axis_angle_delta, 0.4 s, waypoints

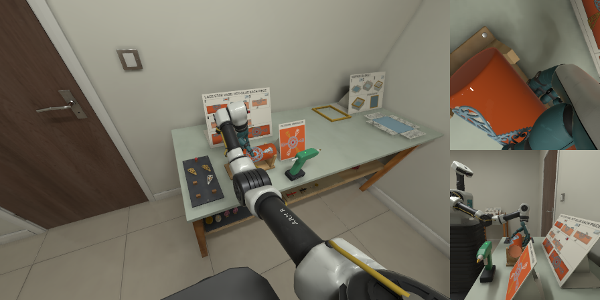R 565 -329 93, -64 -34 -69, 73 0 -68, 73, tips 15 3 125, 21 90 127, 4 91 125, -13 92 122, -27 93 108. Base. Camera 120 -32 595, 68 -27 -68, -34 -94 3

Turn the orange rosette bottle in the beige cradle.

position: 0.2 0.0 2.8; rotation: 0.25 -0.93 0.26 0.3; gripper: 5.7; thumb: 0.1 2.2 -0.1; index: -0.1 -1.1 0.0; middle: 0.0 -0.5 0.0; ring: 0.0 -0.3 0.0; little: 0.0 -0.2 0.1
base: 0.0 0.0 0.0
